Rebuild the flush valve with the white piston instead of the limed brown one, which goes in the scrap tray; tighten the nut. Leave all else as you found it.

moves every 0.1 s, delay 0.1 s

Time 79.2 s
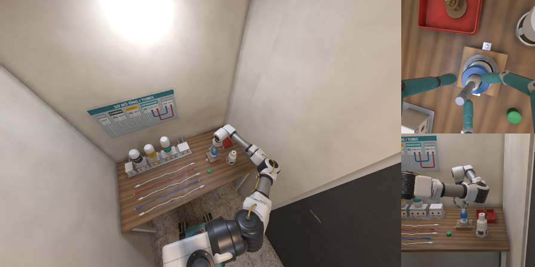C552 R531753410496597525506525403044t500472699i525515699m475515699e596684328

R533475488506507498500t500488500i510505500m490506500
R547485484508510498500t500487500i511506500m489506500
R554492481509511498500
R557498480510512499500
R557501481510512499500
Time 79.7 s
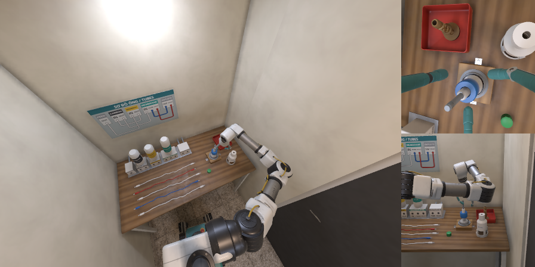C552 R548745405503594535495535406071t500458699i536521699m464521699e612678316

R555504481510511499500
R549506483509510499500
R536508486507507499500
R523508491504505499500
R510506495
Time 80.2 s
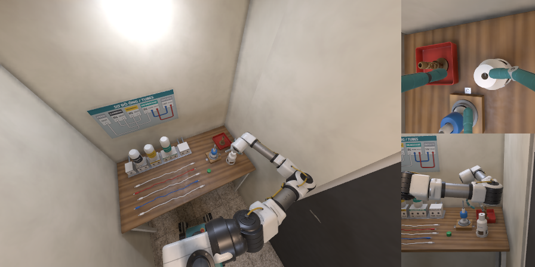C552 R569747399510588546482547414072t500458699i537521699m464521699e623670301

hold
R500500499
hold
hold
R499504499
R499510500
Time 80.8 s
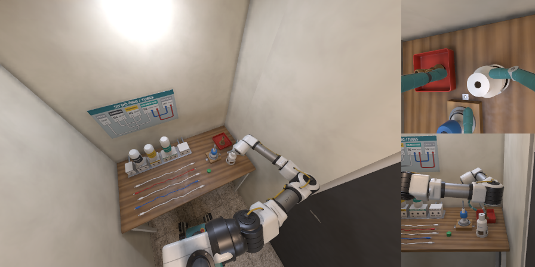C552 R572749399511588547481548414072t500458699i537521699m464521699e624670301

R499520500500499500500
R499527499
R499530498
R499528499
R499523498
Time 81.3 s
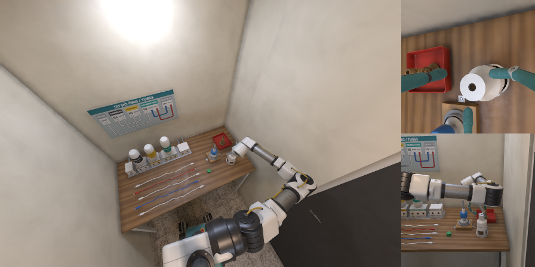C552 R572759399510588547482548414072t500458699i537521699m464521699e622674302

R499516499
R499508498
hold
R499499499
hold
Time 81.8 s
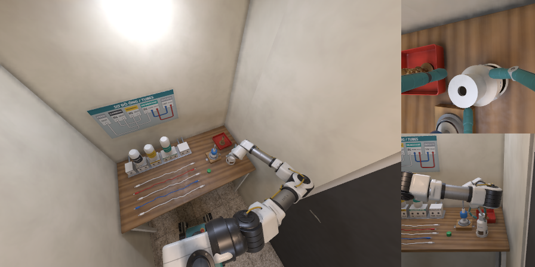C552 R572765399510588547482548414072t500458699i537521699m464521699e622676302

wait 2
Rt500503500i498499500m502499500
Rt500508500i493496500m507496500
Rt500512500i490494500m510494500
Rt500512500i490494500m510494500
Rt500511500i490494500m510494500
Rt500503499i496498499m504498499
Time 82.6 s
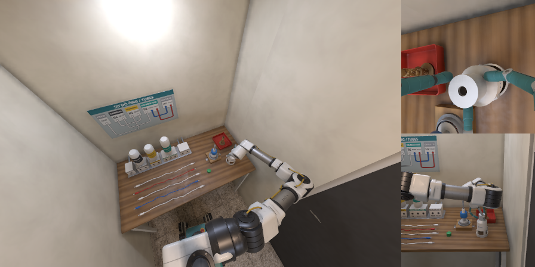C552 R572765399510588547482548414047t500471699i526515699m474515699e622676302

Rt500509498i489494497m512493497
Rt500516495i479488493m521488493
R499498499t500520494i475486491m526485491
R499492499497500501500
R499483500494500501500
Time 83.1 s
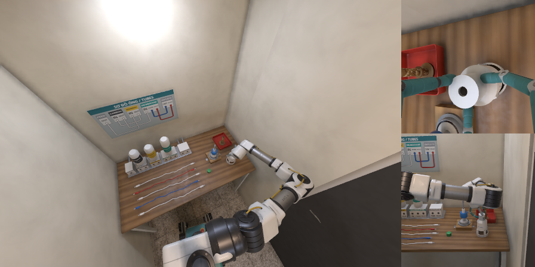C552 R572765399510588546482548414040t500475698i523514698m476514699e622676302

R499468501493500502500t500516496
R498454500493500501500i475486491m526486490
R497441501
R493435500498499500500e501482504
R487433502499498500500e499486506
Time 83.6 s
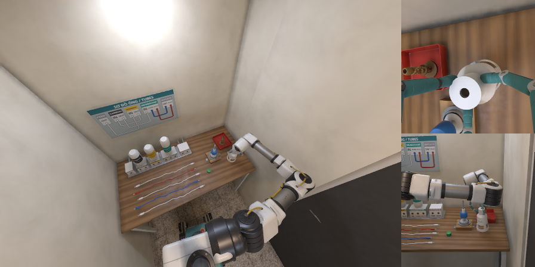C552 R571749399509592539481539410039t500477698i524513698m477513699e622671304

R481433503500496500500e495488511
R473437505500495500500
R466440507500493500500
R459446509499492500500t500515496i474487491m526487491
R453451510500491500500
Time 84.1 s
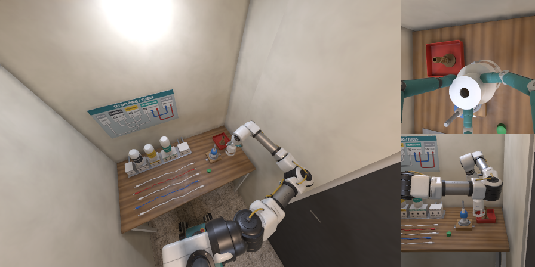C552 R561721402506592539487539409039t500476698i524513698m477513699e616668313

R448458512500490500500
R445465513500490500500
R444475512500489500500
R448486511501490500500
R462499508501493500500i473488491m526488491
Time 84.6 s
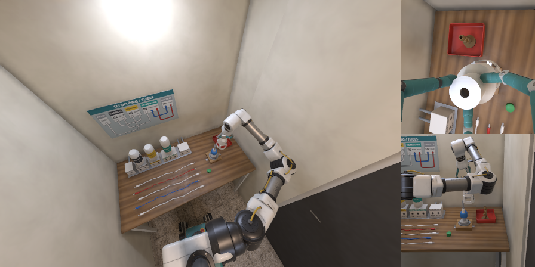C552 R538706408499592538501538408039t500477698i524513698m477513699e602668328

R478507504501496500500
R491508501
hold
hold
hold
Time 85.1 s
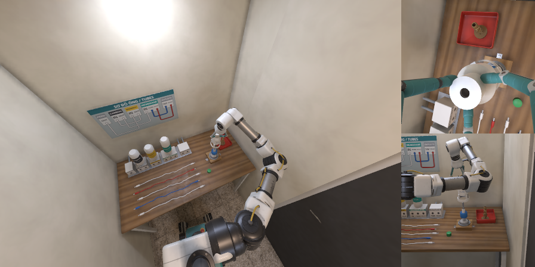C552 R531708410497592539506539408039t500477698i523514698m477514699e599670330

R498506498499500500500
R498515499498500500500
R498530499497500500500
R498541500497500499500
R499551500
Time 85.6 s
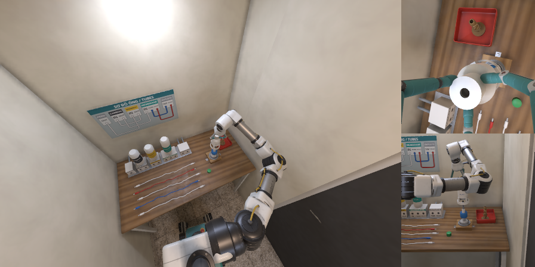C552 R530717410498593536506536407039t500477698i523514698m477514699e598673330

R499556499t500514496i473489490m527488490
R499558498500500500500
R499556498
R500549498
R499539498
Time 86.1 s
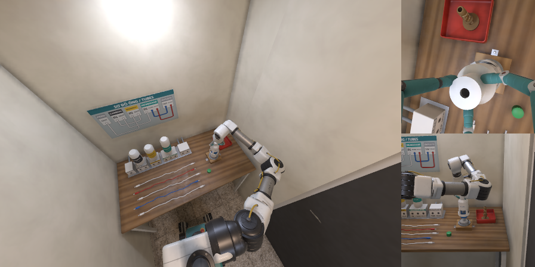C552 R530740410498594535506535407039t500477698i523514698m477514699e599680328

R499528498
R499520498
R499516498i473488491m528489490
R499514499
R499513499
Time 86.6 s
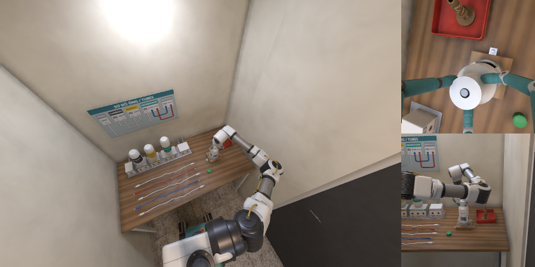C552 R530753410498594535506535407039t500477698i523514698m477514699e599685326

R499512498
R499507498
hold
Rt500513497i473490491
hold
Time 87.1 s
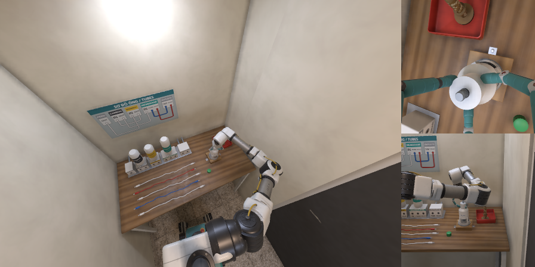C552 R530756411498594535506535407039t500477698i523514698m477514699e598687326

R499500499
Rt500510498i479492494m521492494
Rt500503499i493497498m507497498
R499499499t500499500i501500500m499500500
Rt500499500i501501500m499501500
R499497499t500498500i501501500m499501500
R499492499t500498500i501501500m499501500
R499485498500499500500t500493500i505503500m495503500
R499477497500497499500t500488501i509505501m491505501
R498473495499494498500m492504500
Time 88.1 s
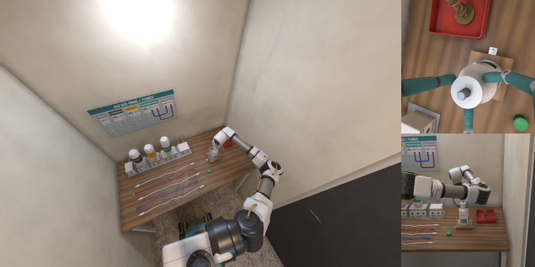C552 R530754410498594535507535407047t500472698i527516699m474516699e599686326

R496480491498485494500t500493501i504502501m495502500
R495490486497475491500t500503501i497498500m503498500
R493501482496468489500
R493507481496465488500i496497500
R493511481496465489500t500504499i495497499m505497499
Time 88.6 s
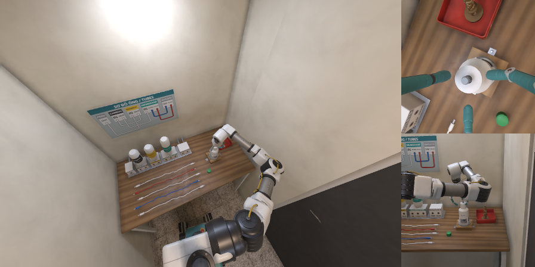C552 R528748406498595531539529413057t500466700i531518699m470518699e599682327

R493513481496464489500t500501500i498499500m501499500
R493514481496464490500
R493515480495464490500t500498500
R493516480495464491500t500499500
R493517481495464492500
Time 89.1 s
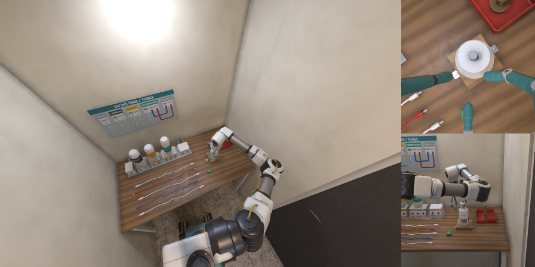C552 R526755397498597523582514445053t500467700i529516699m472516699e598683328

R493518481496464493500
R493518481496464493500
R492518481496463493500
R492519481495463494500
R493520481495463494500
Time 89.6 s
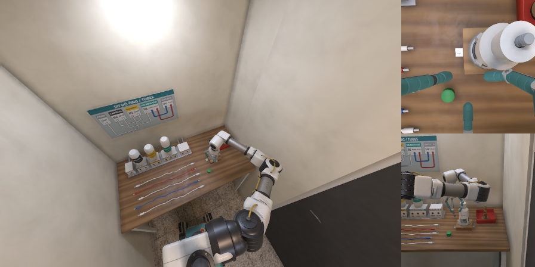C552 R523763390499599516600503491054t500466700i529516699m471516699e597684328

R494520480495464495500
R493520481496463496500e497502501
R493522481495463496500
R493523481495463497500
R493526481495463497500
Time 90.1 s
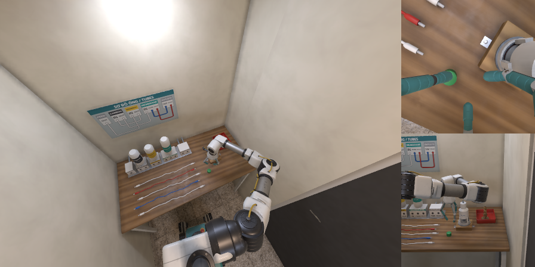C552 R520772381499600508589497545054t500466700i529516699m471516699e595686329

R493530481495464498500
R493532483496466499500
R495530487497475499500
R497524491498484500500
R499514495
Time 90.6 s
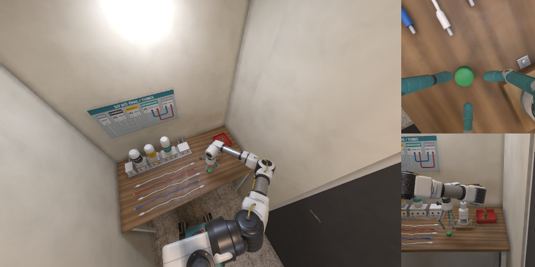C552 R518787373500600500553500585054t500466700i529516699m471516699e591691329

hold
hold
hold
R499503498
R499508498
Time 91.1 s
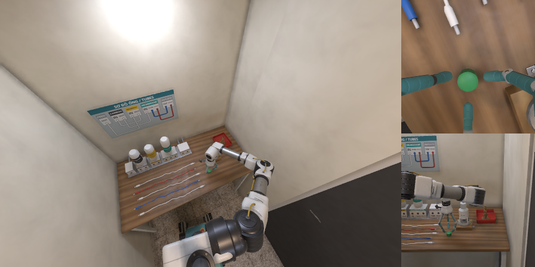C552 R517790373500600500550500587054t500466700i529516699m471516699e591692329

R499515498
R499518498
R499517499
R499513499
hold
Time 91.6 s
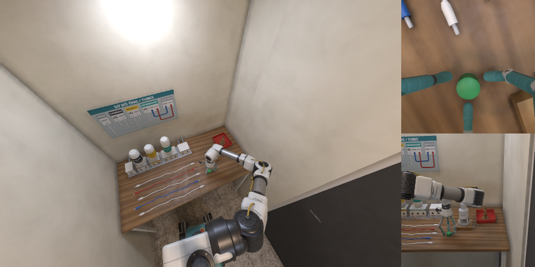C552 R517797373500600500550500587054t500466700i529516699m471516699e589695329

R499503498
hold
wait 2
Rt500503500i498499500m502499500
Rt500509500i493496500m507496500
Rt500512500i490494500m510494500
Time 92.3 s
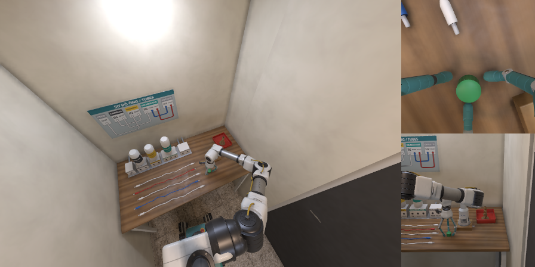C552 R517798372500600500550500587051t500468700i528516699m472516699e589695329

Rt500511500i490494500m510494500
Rt500505499i494497499m506497499
Rt500510497i487493496m513493496
Rt500516494i480489492m520489492
Ri479488492m520488492
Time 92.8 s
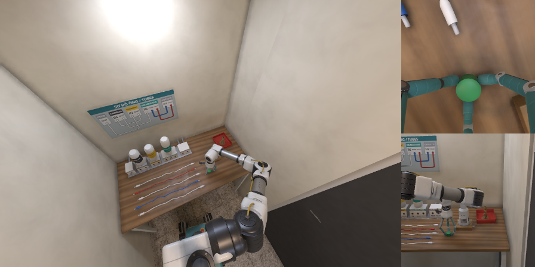C552 R517798372500600500550500587031t500479699i519511699m481511699e589695329

R500498499
R500494499
R499487499500499500500
R499476500500496500500
R500464500500492500500
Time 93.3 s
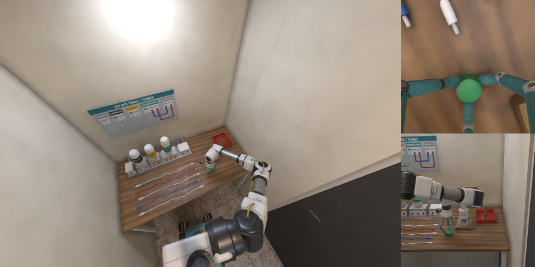C552 R517796372499600500549500587029t500480698i519511699m481511699e590694329

R501452503500488500500
R502443506500485500500
R503439511500484499500
R504439515500483499500
R506441521500482500500
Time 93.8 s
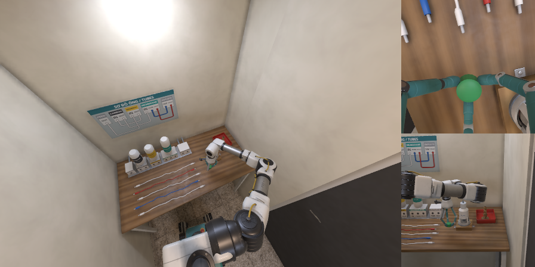C552 R518774376500600500531500595029t500480698i519511699m481511699e593684331

R509443526500481500500
R511447532500481500500
R512451537500481499500
R513457542500482499500
R514461546500482499500
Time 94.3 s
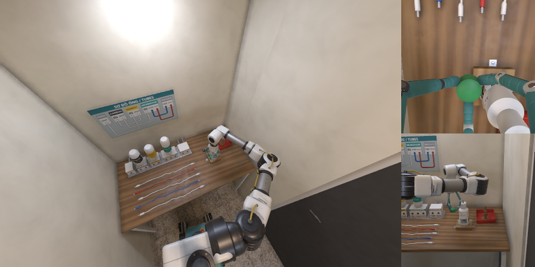C552 R523751389500600500503500600029t500480698i519511699m481511699e592674334

R515468547500483500500
R514474545500484500500
R511485535500488500500
R507494523501492500500
R504499510501496499500
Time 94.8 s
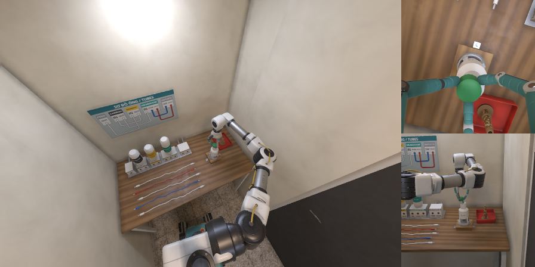C552 R529740408499600499480501598029t500480698i519511699m481511699e585669339

hold
Rt500513496i479489492m520487492
R499499499501500500500
hold
hold
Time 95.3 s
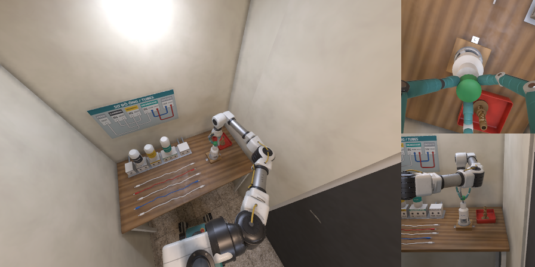C552 R530740410500600500478500598029t500480698i518511699m481511699e585669339

R499501498500495500500
R499504498500490500500
R499507498500489500500
R499508498500492500500
R500507498
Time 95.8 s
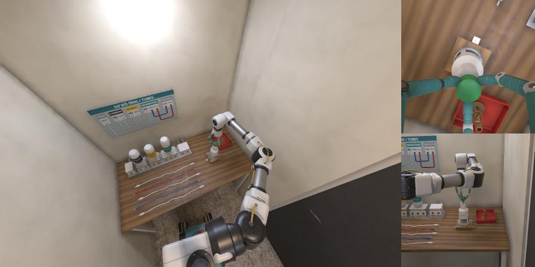C552 R530742410500600500468500595029t500480698i518511699m481511699e585670339

R500506498500502500500
R499503498500523500500
R499501499500545500500i481489492m521489492
R499500499500561500500
R499500499500567500500
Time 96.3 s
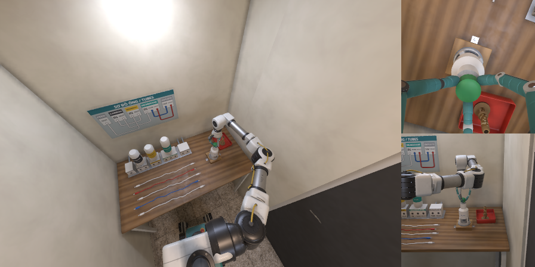C552 R530744410500600500498500600029t500479698i518510698m482511699e585671339

R499500498500569500500
R499500498500569500500
R499500499500569500500
R499500499500569500500
R499500499500569500500i479490493m519488493
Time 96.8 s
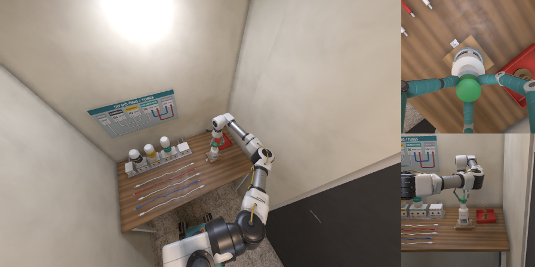C552 R530744410500600500585500553029t500479698i519510698m482511699e585673339

R499500499500569500500
R499500499500569500500
R499500498500569500500
R499500498500568500500
R499500498500568500500
